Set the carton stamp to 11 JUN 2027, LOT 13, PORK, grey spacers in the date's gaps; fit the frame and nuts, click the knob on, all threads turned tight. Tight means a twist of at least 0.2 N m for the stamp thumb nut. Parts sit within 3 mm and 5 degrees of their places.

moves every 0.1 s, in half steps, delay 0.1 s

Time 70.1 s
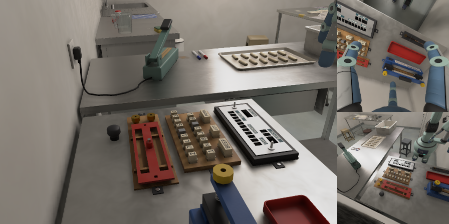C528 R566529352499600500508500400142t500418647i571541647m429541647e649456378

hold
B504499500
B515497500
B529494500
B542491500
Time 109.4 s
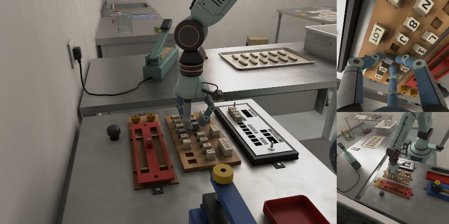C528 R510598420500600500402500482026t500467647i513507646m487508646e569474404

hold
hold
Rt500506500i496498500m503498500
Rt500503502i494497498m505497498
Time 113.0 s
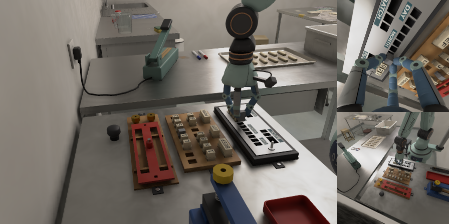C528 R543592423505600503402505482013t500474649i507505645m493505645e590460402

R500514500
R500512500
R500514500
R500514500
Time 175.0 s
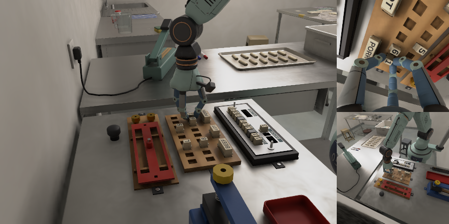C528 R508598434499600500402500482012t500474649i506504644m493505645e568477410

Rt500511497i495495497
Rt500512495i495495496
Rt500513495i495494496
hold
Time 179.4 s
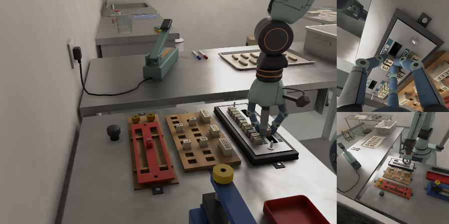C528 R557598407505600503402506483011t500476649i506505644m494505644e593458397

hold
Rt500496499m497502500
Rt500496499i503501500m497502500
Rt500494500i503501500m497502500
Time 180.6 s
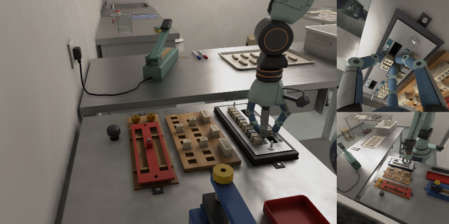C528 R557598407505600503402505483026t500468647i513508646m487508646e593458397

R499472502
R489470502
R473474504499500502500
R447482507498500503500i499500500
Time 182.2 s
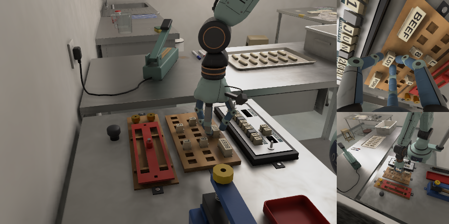C528 R522598412499600500402499482026t500468647i513508647m487508646e577468400

R502502501
hold
hold
Rt500505501i497498500m503498500
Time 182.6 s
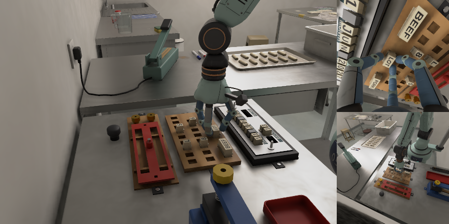C528 R523598412499600500402499482026t500468647i513508647m487507646e576468400

Rt500503502i496497499
Rt500503502i495497499m504498500
Rt500505501i495497498m504498499
Rt500507500i495497498m505497499
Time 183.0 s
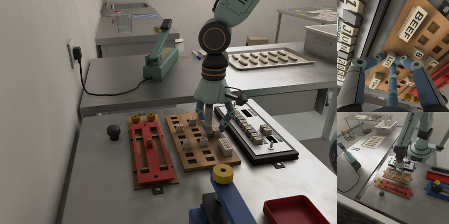C528 R523598412499600500402499482018t500471649i509505646m490506646e576468400

Rt500508499i495497498m505497498
Rt500509498i495496497m505496497
Ri495494497m506494496
Ri496492496m505493496
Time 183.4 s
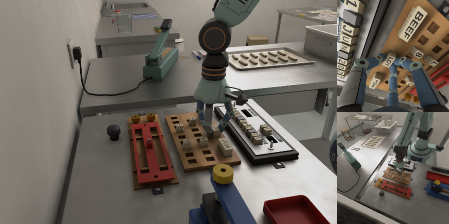C528 R523598412499600500402499482013t500474649i507506646m493506646e576468400

Ri496491496m504492496
Rm504491496
hold
R500500500
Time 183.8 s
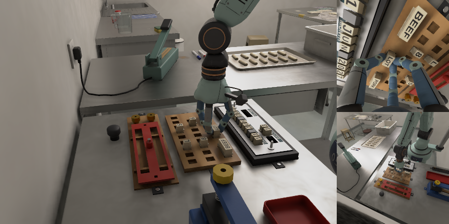C528 R523598412499600500402499482013t500473650i507505646m493505646e576468400

R500488500
R500474500
R501458498
R504448498
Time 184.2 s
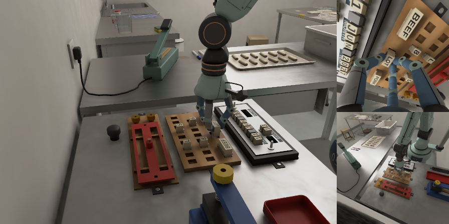C528 R523594412499600500402499482013t500473650i507504646m493504646e578466400

R516450494
R534460489
R557474481499500497500
R576488474501500496500
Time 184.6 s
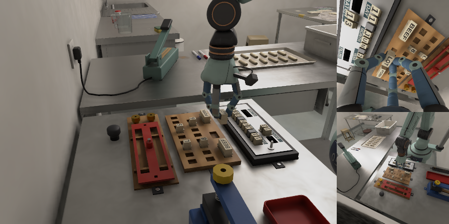C528 R528584410499600500402499482013t500473650i507504646m493504646e587461398

R588496470
R592498471
R590502471501500496500
R580506475
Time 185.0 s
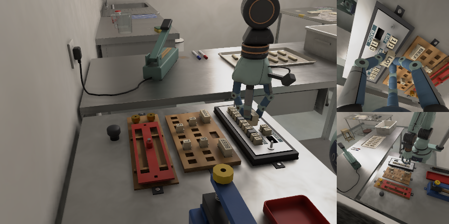C528 R550584403501600501402501482013t500473650i507504646m493504646e603454394

R557512481
R534518489
R515518496
R504516498
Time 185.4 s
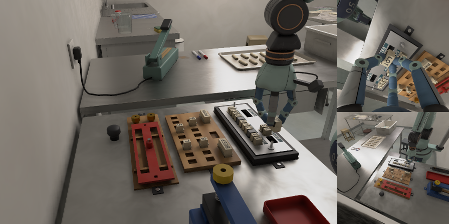C528 R558587400502600501402502482013t500473650i507504646m493504646e607453393

R500512500
R500506500
R500502500
hold
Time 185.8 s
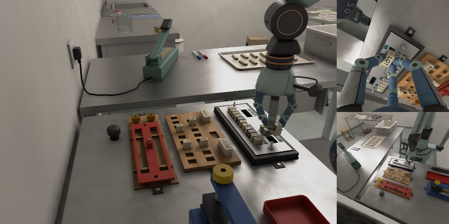C528 R558589400502600501402502482013t500473650i507504646m493504646e605453394

hold
R497508501501500498500
R494518501
R494522501501498498500
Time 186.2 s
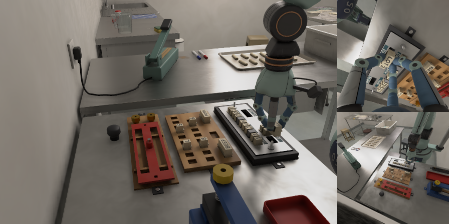C528 R558590400503600501402503482013t500473650i507504646m493504646e604454394

R497520501
R500516500
R500512500
R500512500
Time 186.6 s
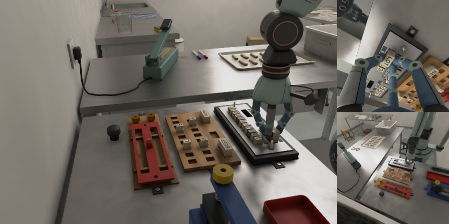C528 R557594400503600502402504482013t500473650i507504646m493504646e598456394

R500514500
R500514500
R500512500
R500508500
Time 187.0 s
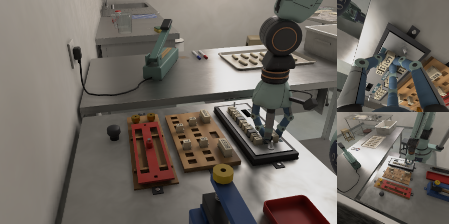C528 R557597400503600502402504482013t500473650i507504646m493504646e595457394

hold
hold
Rt500496499i503502500m497502500
hold
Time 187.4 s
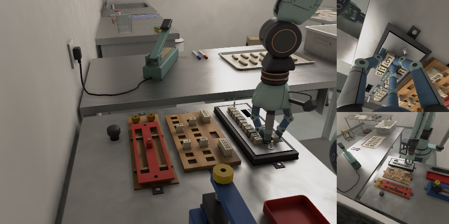C528 R557598400503600502402504482014t500472650i507504646m493504646e594457394

hold
Rt500496499i503502500m497502500
Rt500496498i504502500m496502500
Rt500498499i504502501m497502501
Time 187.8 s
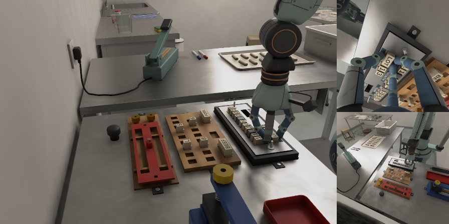C528 R557598400503600502402504482022t500467648i510506645m489506646e594457394

Rt500500499
Rt500502499
hold
hold
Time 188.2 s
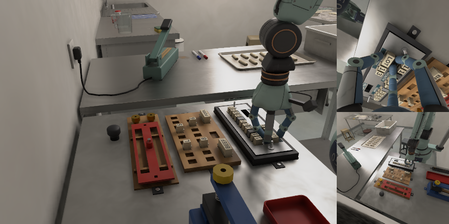C528 R557598400503600502402504482026t500467647i513508646m487508647e594457394

R500486500
R499472502
R490468510
R474474524
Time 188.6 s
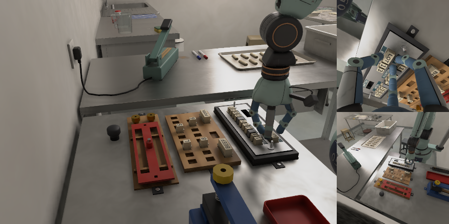C528 R557593401503600502402503482026t500468647i513508646m487508647e599455394

R450484541499502502500
R432494558
R421500570499500502500
R416502574
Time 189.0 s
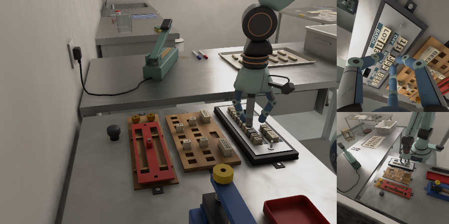C528 R546591411503600501402503482026t500468647i513508646m487508647e595457397

R416500574501500503500
R417500572501500506500
R423504566
R432512558501500503500
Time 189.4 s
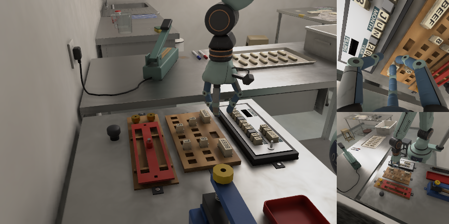C528 R528591427501600500402501482026t500468647i513508646m487508647e584463404

R454522539
R475528522501500503500
R492524509
R499518502
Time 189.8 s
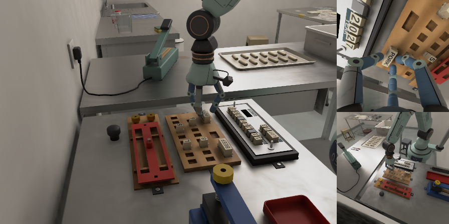C528 R519596435500600500402500482026t500468647i513508646m487508647e575470410

R501512498
R498510499
hold
R500502500
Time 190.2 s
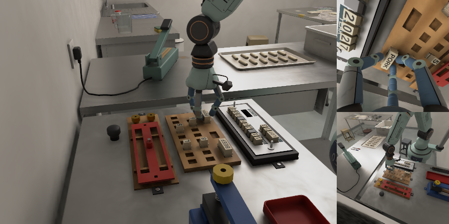C528 R519598435499600500402499482026t500468647i513508646m487508647e573472410

hold
hold
Rt500504501i497498500m503498500
Rt500503502m504498500
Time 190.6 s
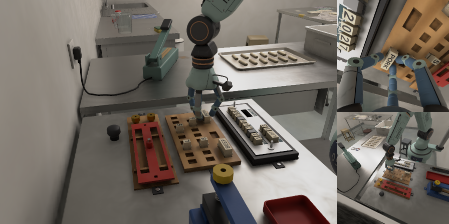C528 R519598435499600500402499482026t500468647i513508646m487508647e573472410

Rt500503502i496498500m504497500
Rt500505501i496497499m505497498
Rt500506500i495497499m505497498
Rt500507499i495497498m506496497
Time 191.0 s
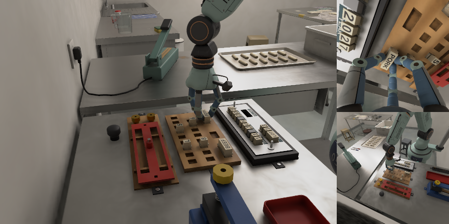C528 R519598435499600500402499482016t500472649i509506646m492505646e573472411

Rt500508498i494496497
Rt500508498i494494496m505494496
Rt500508498i495493496m505493496
Ri496492496m504492496
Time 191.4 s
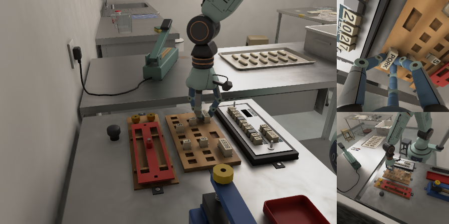C528 R519598435499600500402499482013t500474649i507506646m493505646e573472410

Ri496491496m504491496
hold
R500498500
R500486500
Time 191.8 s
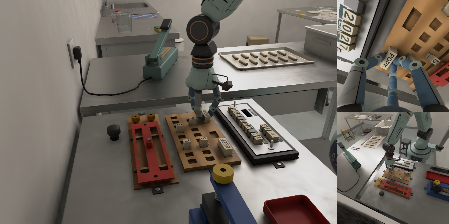C528 R519598435499600500402499482013t500473650i507504646m493504646e573472410

R500470500
R503452499
R509442501
R527448504
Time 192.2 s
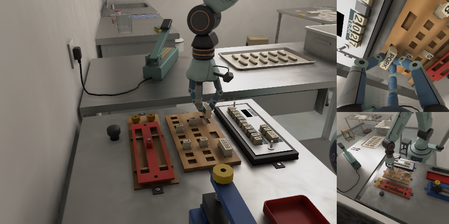C528 R520589435499600500402499482013t500472650i507504646m493504645e579467409

R550462505499500497500
R578480510501500496500
R596494512
R601500511501500496500
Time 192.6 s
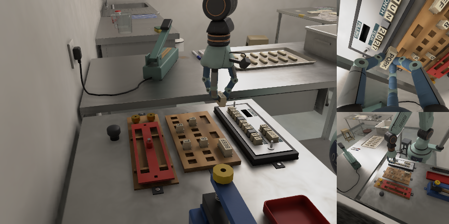C528 R535584437500600501402501482013t500472650i507504646m493504645e590460407

R597502510
R572512508
R543520505
R518520502
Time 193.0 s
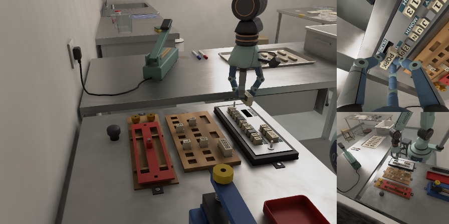C528 R550585438502600501402502482013t500472650i507504646m493504645e597457405

R504516501
R500510500501500498500
R500506500
R500504500
